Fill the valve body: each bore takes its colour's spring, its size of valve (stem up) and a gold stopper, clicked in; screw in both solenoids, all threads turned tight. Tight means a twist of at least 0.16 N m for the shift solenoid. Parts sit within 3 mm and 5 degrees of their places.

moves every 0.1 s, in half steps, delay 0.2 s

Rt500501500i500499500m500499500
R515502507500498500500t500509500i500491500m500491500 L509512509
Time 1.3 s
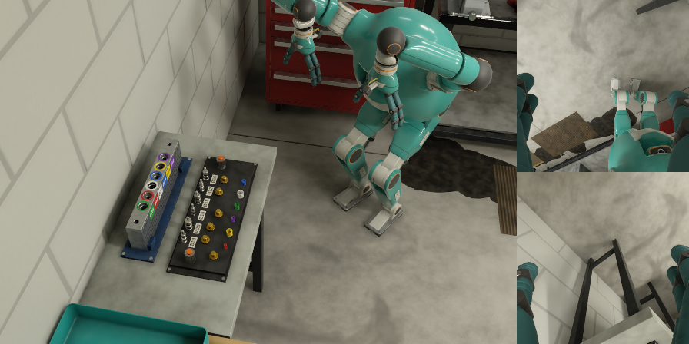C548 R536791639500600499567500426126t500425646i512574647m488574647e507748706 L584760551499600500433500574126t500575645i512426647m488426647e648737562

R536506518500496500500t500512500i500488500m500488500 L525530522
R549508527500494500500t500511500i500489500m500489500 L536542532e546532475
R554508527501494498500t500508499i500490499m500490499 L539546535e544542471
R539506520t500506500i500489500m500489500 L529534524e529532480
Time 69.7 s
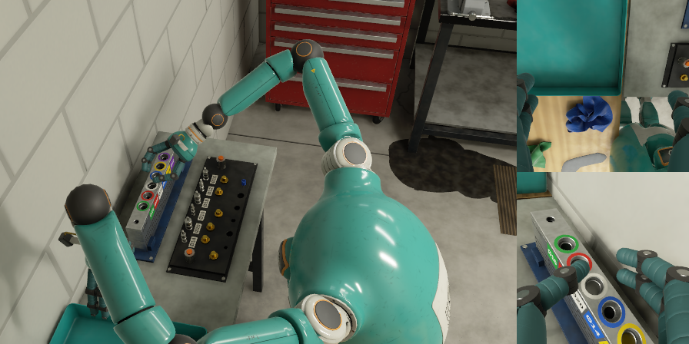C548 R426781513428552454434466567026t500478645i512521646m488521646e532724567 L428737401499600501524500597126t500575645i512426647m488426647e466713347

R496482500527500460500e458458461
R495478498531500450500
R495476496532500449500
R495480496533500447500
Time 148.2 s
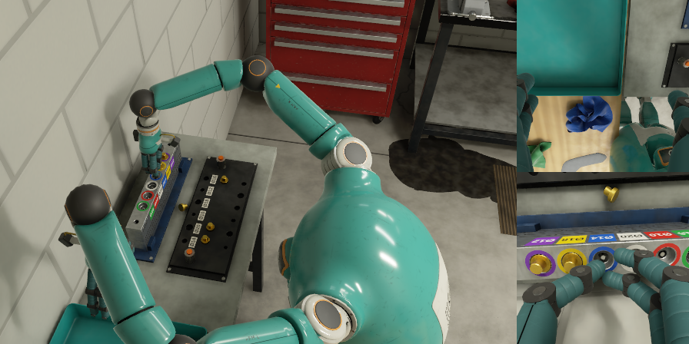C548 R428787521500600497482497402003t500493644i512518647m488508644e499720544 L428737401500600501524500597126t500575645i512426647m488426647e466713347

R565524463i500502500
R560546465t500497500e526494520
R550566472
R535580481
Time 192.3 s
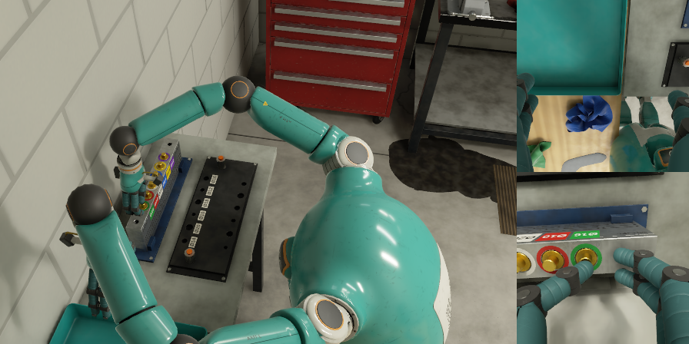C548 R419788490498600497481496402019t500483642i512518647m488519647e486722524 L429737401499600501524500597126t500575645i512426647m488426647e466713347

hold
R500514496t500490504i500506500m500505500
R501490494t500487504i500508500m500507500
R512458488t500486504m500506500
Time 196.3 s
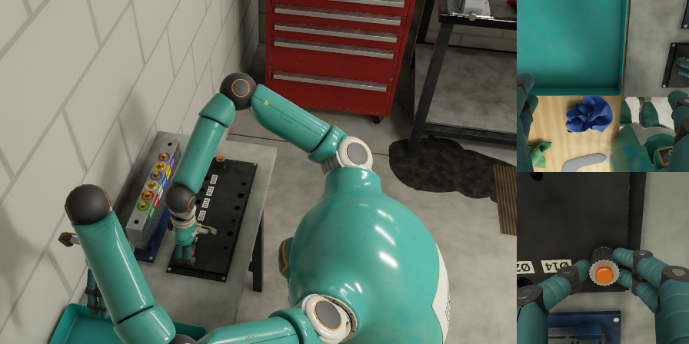C548 R453812467500600500482500402019t500481645i512517646m488518646e487718522 L428737401500600501524500597126t500575645i512426647m488426647e466713347

R495454502e515476505
R475436511e517474506
R452426518e513482506
R434426525e504494502
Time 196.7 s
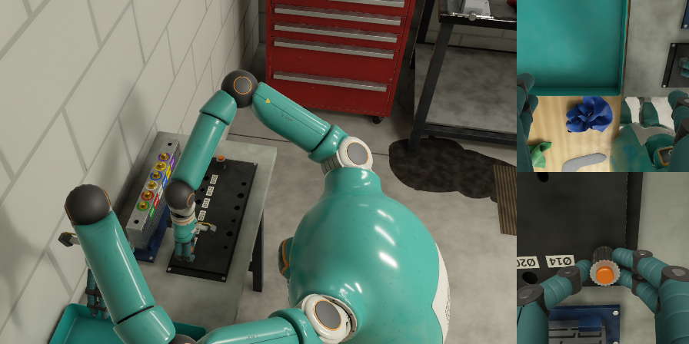C548 R452806467500600500482500402019t500482645i512517646m488518646e490714523 L428737401500600501524500597126t500575645i512426647m488426647e466713347

R428432529e497502497
R422440531e492506488
R418440531e486510478
R417446533e478518470
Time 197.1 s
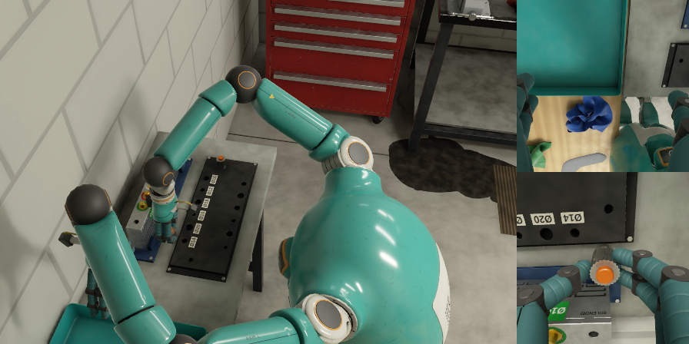C548 R435789474500600500482500402019t500482645i512517646m488518646e490714522 L428737401500600500524500597126t500575645i512426647m488426647e466713347

R421460530e475522462
R439488523
R463512514
R484516506
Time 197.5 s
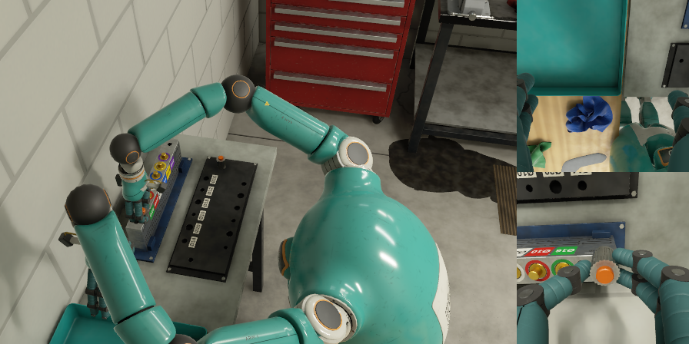C548 R420780479500600500482500402019t500482645i512517646m488518646e485719515 L428737401499600500524500597126t500575645i512426647m488426647e466713347

hold
hold
hold
R499506502499500502500
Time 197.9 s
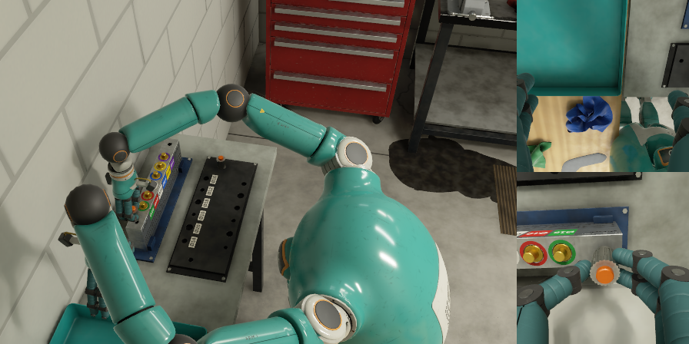C548 R417783481500600500482500402019t500482645i512517646m488518646e484720515 L428737401499600501524500597126t500575645i512426647m488426647e466713347

R501512503498500504500
R501514503
R502512501
R500510500
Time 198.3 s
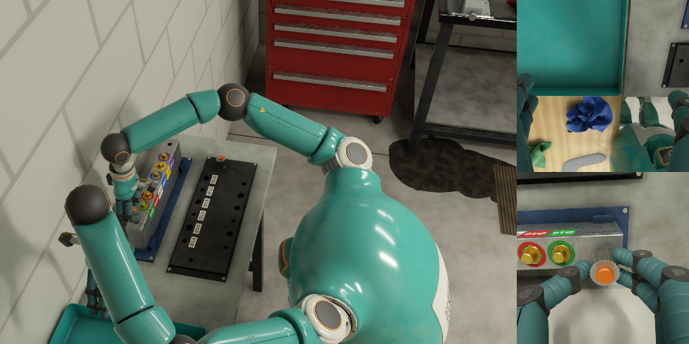C548 R417784481498600500482499402019t500482645i512517646m488518646e484721516 L428737401500600501524500597126t500575645i512426647m488426647e466713347

R500508500500502500500
R500506500500512500500
R500502500500524500500
R500502500500542500500e501492494
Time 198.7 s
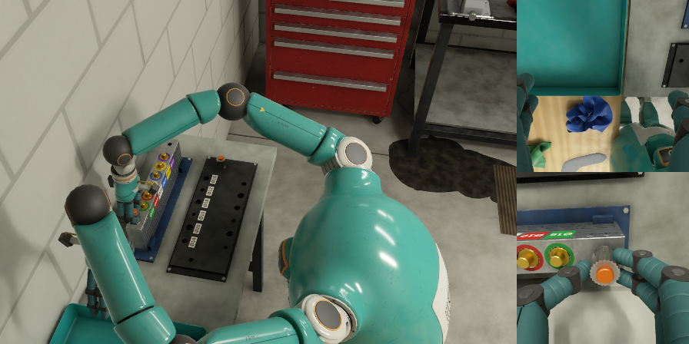C548 R417786481498600500478499402019t500482645i512517646m488518646e484721517 L428737401499600501524500597126t500575645i512426647m488426647e466713347

R500502500500562500500
R501502498500586500500e504486486 Le500500500
R501502498500606500500
R501502498500614500500e502484481
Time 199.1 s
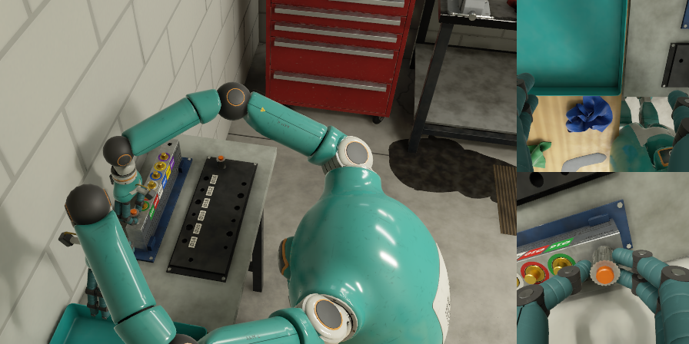C548 R417786481498600500438499422019t500482645i512517646m488518646e484719515 L428737401499600501524500597126t500575645i512426647m488426647e466713347

R501502498500616500500
R500502500500616500500
R500502500501616498500
R498502499503616499500e498504490
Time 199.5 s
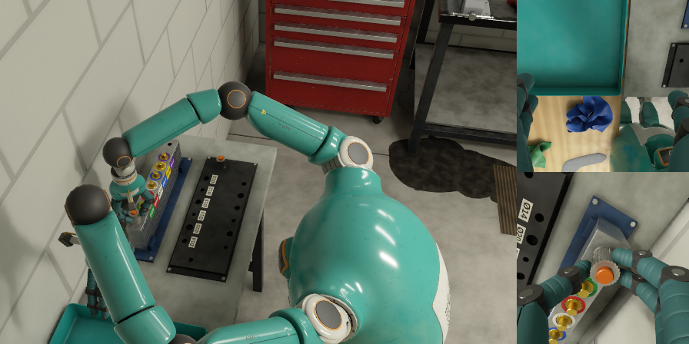C548 R418786480499600501401499485019t500482645i512517646m488518646e485716512 L428737401499600501524500597126t500575645i512426647m488426647e466713347

R498502499502616501500
R500502500500618500500e496506500
R500502500500616500500
R499502502500616500500e494506499
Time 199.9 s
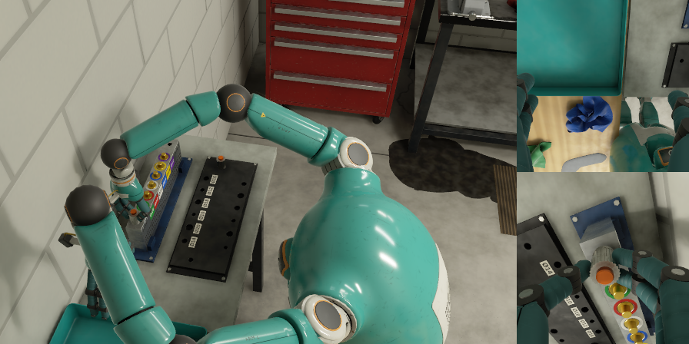C548 R417786480500600502432499573019t500482645i512517646m488518646e484717510 L428737401499600501524500597126t500575645i512426647m488426647e466713347

R499502502500616500500
R499502502500616500500e497504501
R499502502503616499500
R499502502501618498500
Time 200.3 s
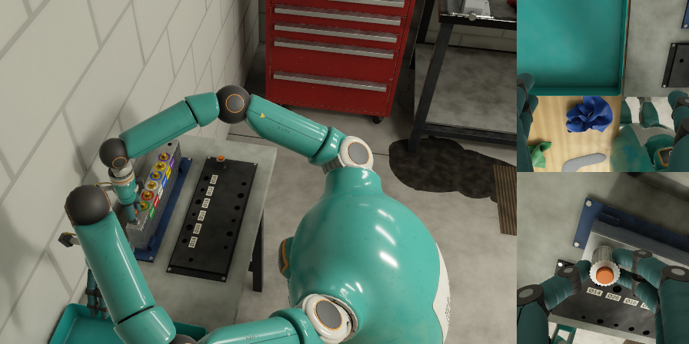C548 R417786480501600500511500599019t500482645i512517646m488518646e484718510 L428737401499600501524500597126t500575645i512426647m488426647e466713347

R499502502500610500500
R501502503500570500500
hold
hold
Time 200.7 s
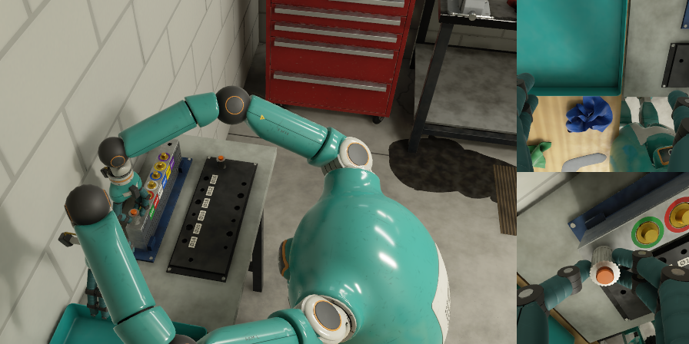C548 R417786480501600499572500569019t500482645i512517646m488518646e484717509 L428737401499600501524500597126t500575645i512426647m488426647e466713347

hold
Rt500507497i500495498m500494498
Rt500501500i500499500m500499500
Rt500499500i500502500m500502500
R500502500500494500500t500498500i500503500m500503500
R500502500500476500500t500497500i500504500m500504500
R501500498500452500500t500495500i500506500m500505500e499502502
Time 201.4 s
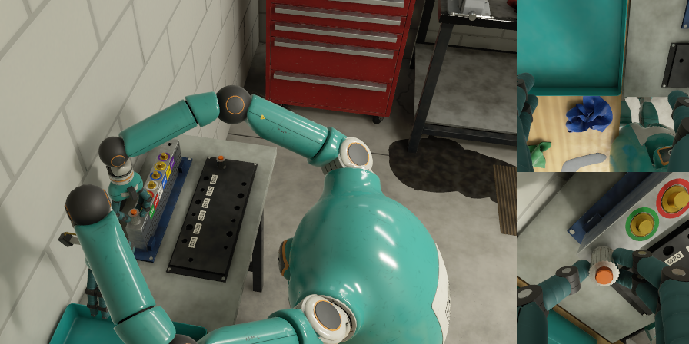C548 R417787480502600499574499567023t500479645i512518646m488519647e484717509 L428737401500600501524500597126t500575645i512426647m488426647e466713347

R501500498500424500500
R501500498500400500500t500498500e496508505
R502504501500390500500
R500498500498388499500
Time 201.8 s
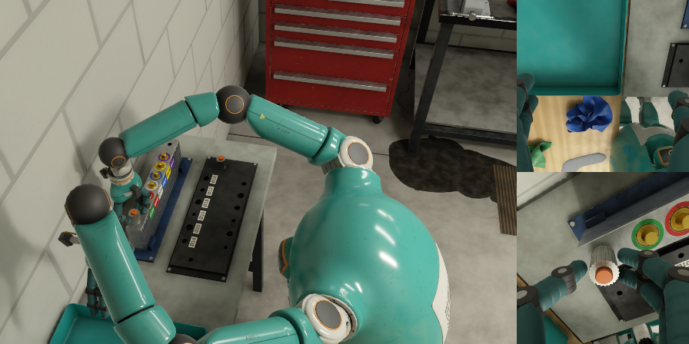C548 R417787480502600500540499592032t500474645i512524646m488524647e483718510 L428736401499600501524500597126t500575645i512426647m488426647e466713347

R502498501498390499500e501508513
R503502499500388500500
R503498499499386502500
R502502501498388499500e498512514
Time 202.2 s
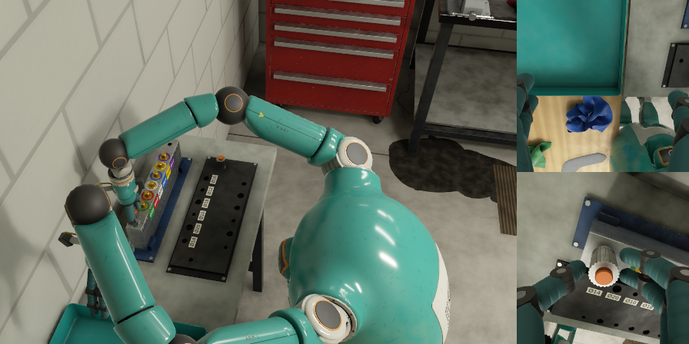C548 R417787480501600501459499591033t500474646i512524646m488524647e483720513 L428736401499600501524500597126t500575645i512426647m488426647e466713347

R499500502500390500500
R500500500500388500500
R502500501500388500500e497510512
R501500503500388500500
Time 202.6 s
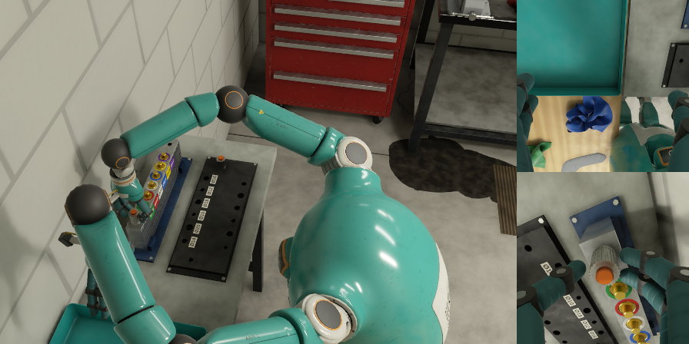C548 R417787480499600502405499531033t500474646i512524646m488524647e483723516 L428737401499600501524500597126t500575645i512426647m488426647e466713347

R501500503500390500500
R499500502498388499500e498512510
R499500502499388497500
R499500502500388500500
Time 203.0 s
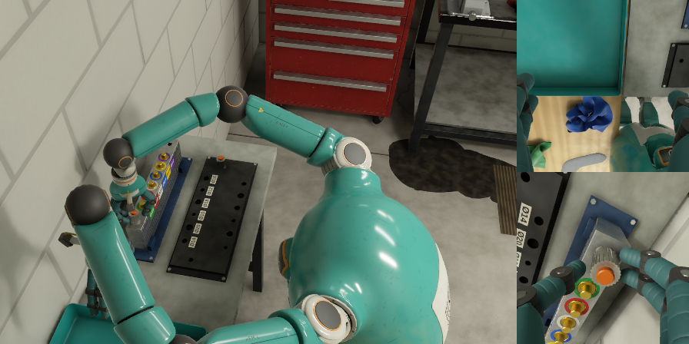C548 R418787481498600501419499442033t500474646i512524646m488524647e483726519 L428737401499600501524500597126t500575645i512426647m488426647e466713347

R499504502500388500500e497514507
R499500502500390500500
R498500499500388500500
R498500499500386500500e497514503
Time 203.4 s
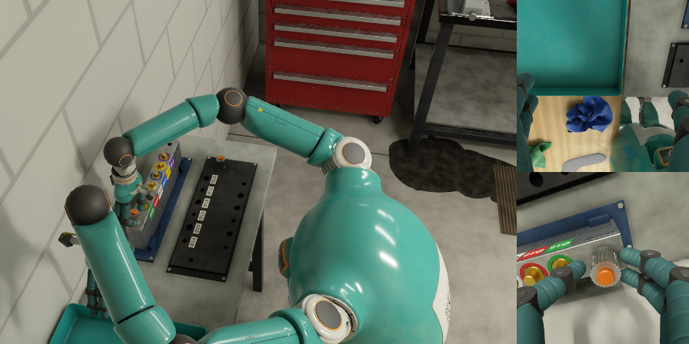C548 R417787481498600499478499402033t500474646i512524646m488524647e482729521 L428737401500600500524500597126t500575645i512426647m488426647e466713347

R498500499500388500500
R498500499498388499500e496510498
R498500499498388499500
R498500499500396500500
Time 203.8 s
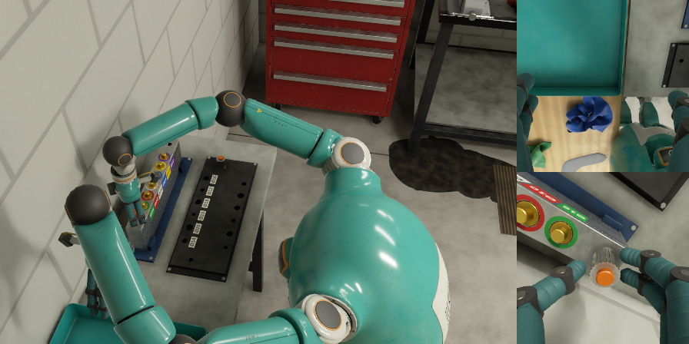C548 R417787481499600498558499419033t500474646i512524646m488524647e481732521 L428737401500600501524500597126t500575645i512426647m488426647e466713347

R498500499500434500500
R500500500500476500500
hold
hold
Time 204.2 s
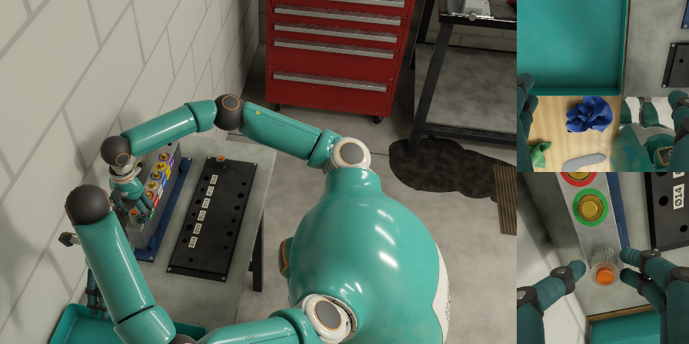C548 R417787481500600498594499466033t500474646i512524646m488524647e481734521 L428737401499600501524500597126t500575645i512426647m488426647e466713347

Rt500504500i500496500m500496500
Rt500505500i500495500m500495500
Rt500505500m500495500
Rt500505500i500495500m500495500
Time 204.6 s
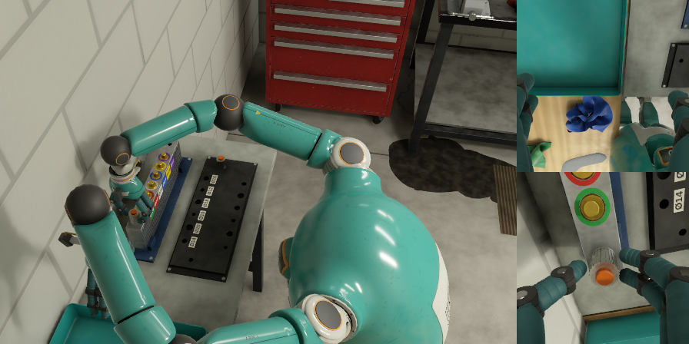C548 R417787481500600498594499466026t500478645i512521646m488521647e481734521 L428737401499600501524500597126t500575645i512426647m488426647e466713347

Rt500505500i500495500m500495500
Rt500499500i500495500m500499500
Rt500503499i500499500m500497499
Rt500509497i500495498m500493498
Rt500515494i500491496m500489496
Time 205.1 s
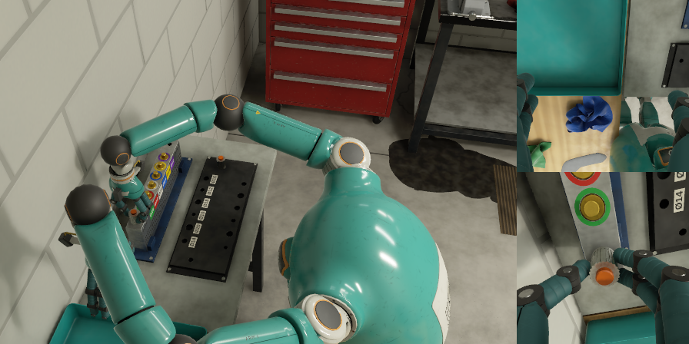C548 R417787481500600498594499466020t500480646i512517647m488518647e481734521 L428737401500600501524500597126t500575645i512426647m488426647e466713347

Rt500512496i500493497m500491497
R500500500500504500500t500512496i500493498m500491497
R500500500500522500500e503490499
R500500500500546500500
R502500501502576501500i500492497
R502500501502600501500
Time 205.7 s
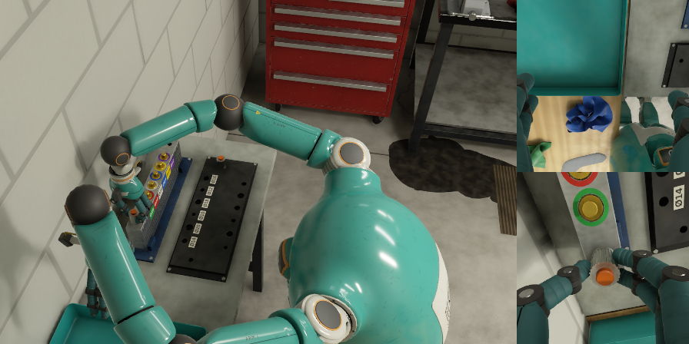C548 R417787481500600498587499451019t500481645i512517646m488518647e481733520 L428737401500600500524500597126t500575645i512426647m488426647e466713347

R502500501500610500500e503486499
R502500501500612500500
R502500501500612500500
R502500501500612500500e503486497
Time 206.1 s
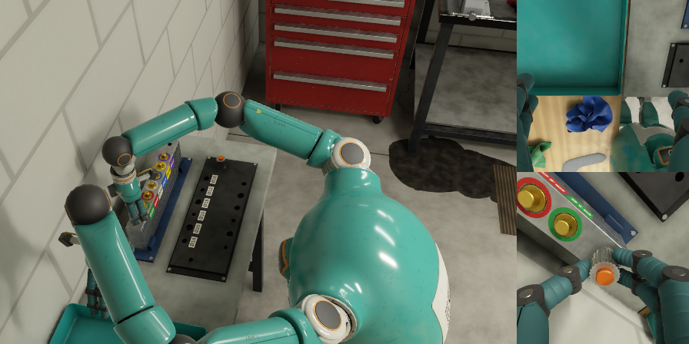C548 R417787481499600499537499407019t500481645i512517646m488518647e482730521 L428737401499600501524500597126t500575645i512426647m488426647e466713347

R502500501500612500500
R501500498502614501500e504482491
R501500498500614500500t500511496
R501500498500614500500e499484487
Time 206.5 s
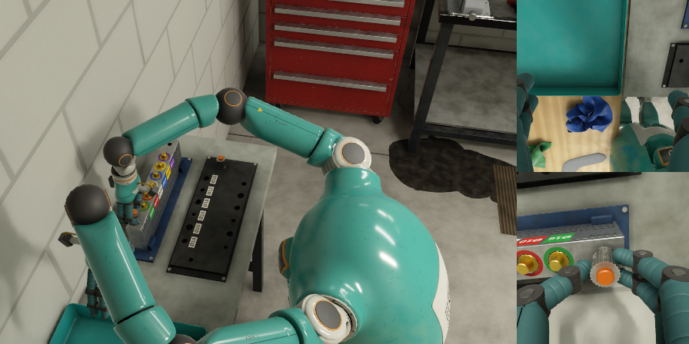C548 R418787481498600500447499415019t500482645i512517646m488518647e482727520 L428737401500600501524500597126t500575645i512426647m488426647e466713347

R500500500500614500500
R500500500500612500500
R500500500500612500500e500484485
R500500500501612498500t500512495i500491497m500489496
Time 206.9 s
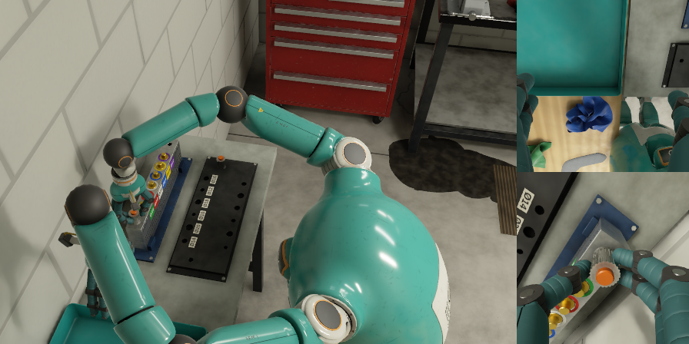C548 R418787480498600501404499473019t500481645i512517646m488518647e483725518 L428737401500600501524500597126t500575645i512426647m488426647e466713347

R500500500503612499500t500512496m500490497
R500500500502612501500t500513495i500490497m500489496e498490486
R500500500500612500500t500515494i500489496m500488496
R499500502500612500500m500487496e501488487
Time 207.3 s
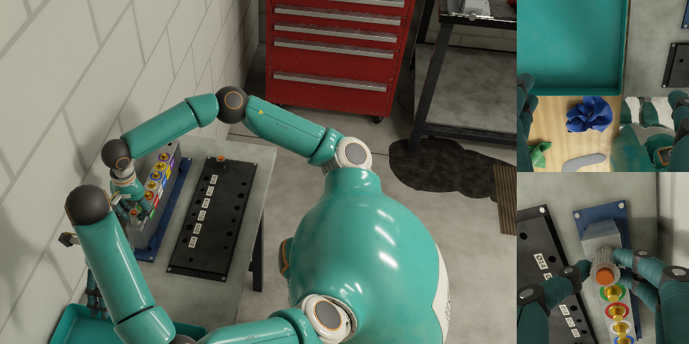C548 R417787480500600502415499553019t500482645i512517646m488518647e483722514 L428737401500600501524500597126t500575645i512426647m488426647e466713347

R499500502500612500500
R499500502502612501500i500489496e502486486
R499500502502612501500 Le497506501
R499500502500612500500e504486486
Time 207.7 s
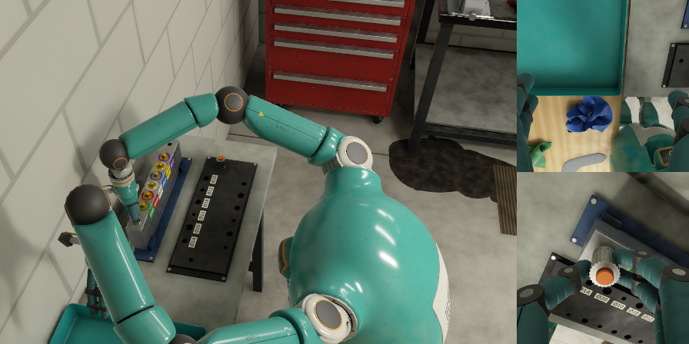C548 R417787480501600501482499598019t500482645i512517646m488517647e483720512 L428737401499600501524500597126t500575645i512426647m488426647e467712347

R499500502500614500500
R499500502500606500500
R502500501500566500500
R502500501500524500500
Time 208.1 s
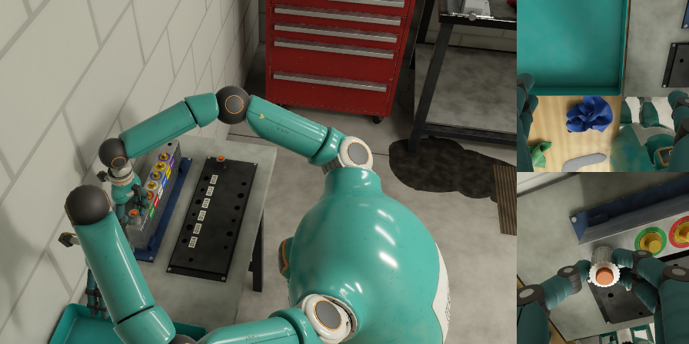C548 R417787480502600500561499579019t500481645i512517646m488517647e484717509 L428736401499600501524500597126t500575645i512426647m488426647e466713347

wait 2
Rt500512496i500492498m500491497
Rt500504499i500497499m500497499
Rt500499500i500501500m500501500
R500500500500496500500t500498500i500502500m500502500
R500500500500476500500t500497500i500503500m500503500
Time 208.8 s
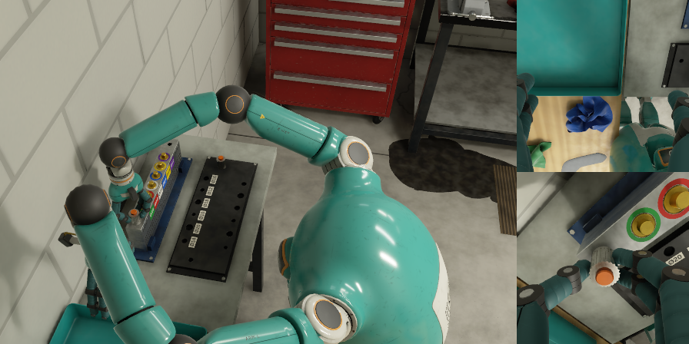C548 R417787480501600499575500566021t500480646i512518646m488518647e484717509 L428737401499600501524500597126t500575645i512426647m488426647e466713347

R500500500500452500500t500496500i500504500m500504500e498502499
R501500498500424500500t500496500i500505500m500506500
R501498498500402500500
R500500500500390500500m500502499e499512513
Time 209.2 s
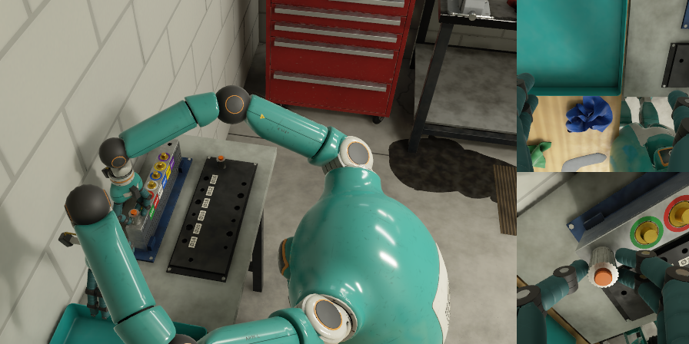C548 R417787480502600500549499587029t500476646i512522646m488522647e484718510 L428737401500600501524500597126t500575645i512426647m488426647e466713347

R502500501500388500500
R503500499500388500500e495510511
R501498498498388499500
R503500499498388499500e499510513
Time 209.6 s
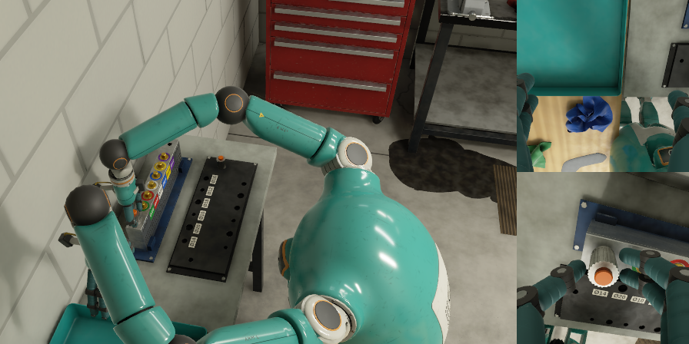C548 R417787480501600502459499591033t500474646i512524646m488524646e483720512 L428736401499600501524500597126t500575645i512426647m488426647e466713347

R502504501500388500500
R499498502500388500500
R501500503498388499500e501508513
R501500503498388499500
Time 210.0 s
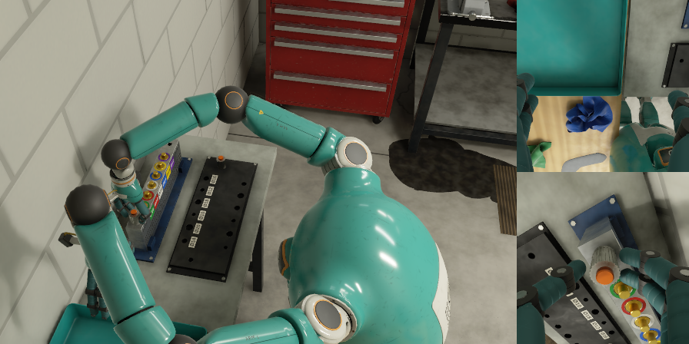C548 R417787480500600502405499531033t500474646i512524646m488524646e483723516 L428737401500600501524500597126t500575645i512426647m488426647e466713347

R502500501500388500500
R500502500500390500500e498512510
R499500502500388500500
R499500502500388500500
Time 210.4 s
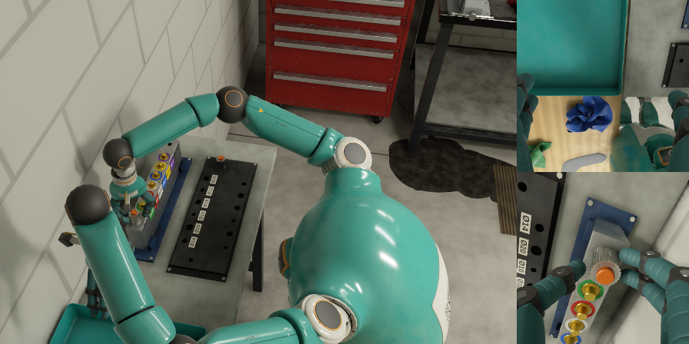C548 R418787481499600501408499460033t500474646i512524646m488524646e483725518 L428737401499600501524500597126t500575645i512426647m488426647e466713347

R499500502500388500500e499512508
R499500502498388499500
R499500502498388499500
R499504502500388500500e496514505
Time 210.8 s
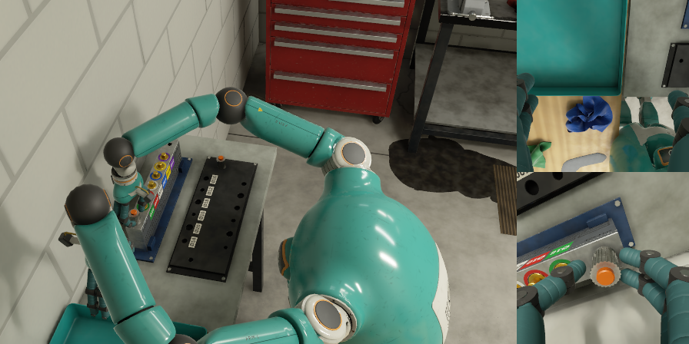C548 R417787481498600499468499405033t500474646i512524646m488524646e482728520 L428736401499600501524500597126t500575645i512426647m488426647e467712347

R498500499500388500500
R498498499500388500500
R498500499500388500500e498510499
R498500499500388500500
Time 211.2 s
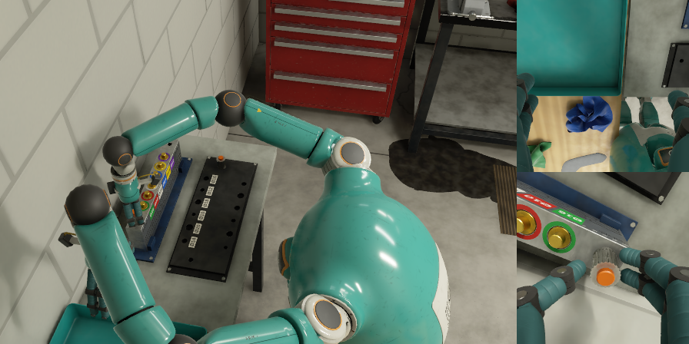C548 R417787481499600498549499413033t500474646i512524646m488524646e481732521 L428737401499600501524500597126t500575645i512426647m488426647e466713347

R499500497500396500500
R498502499500434500500
hold
R500500500500496500500
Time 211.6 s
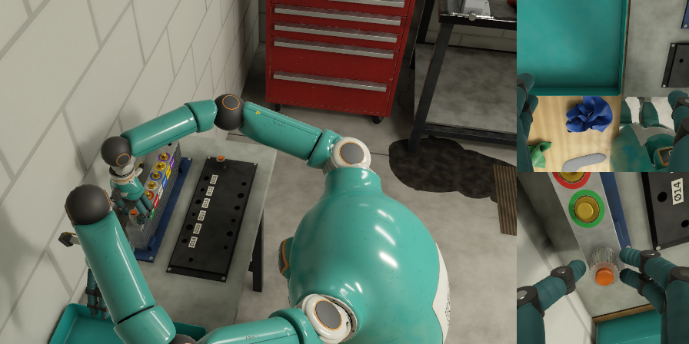C548 R417787481500600498594499465033t500474646i512524646m488524646e480734521 L428737401499600501524500597126t500575645i512426647m488426647e466713347

hold
hold
Rt500505499i500496500m500497500
Rt500506499
Rt500506500i500496501m500496501
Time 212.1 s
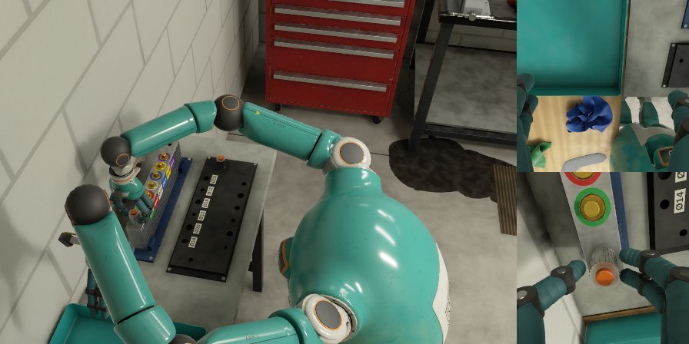C548 R417787481500600498594499466031t500475646i512523646m488524646e480734521 L428737401499600501524500597126t500575645i512426647m488426647e466713347

Rt500505500i500496500m500496500
Rt500499500i500495500m500496500
Rt500499500i500494500m500495500
Rt500502500i500499500m500499500
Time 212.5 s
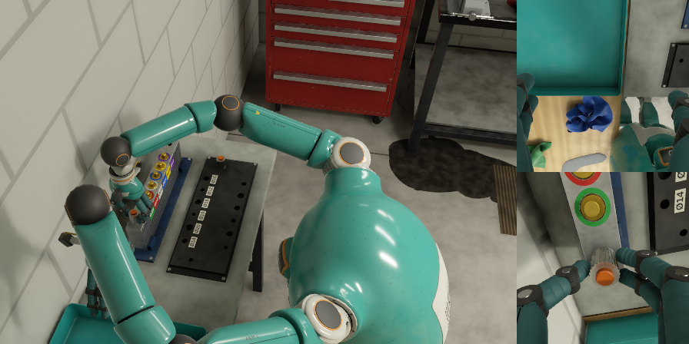C548 R417787481500600498594499466022t500480646i512519647m488520646e480734521 L428737401499600501524500597126t500575645i512426647m488426647e466713347

Rt500509498i500497499m500497499
Rt500515495i500493497m500493497
Rt500517493i500489495m500489496
R500500500500504500500
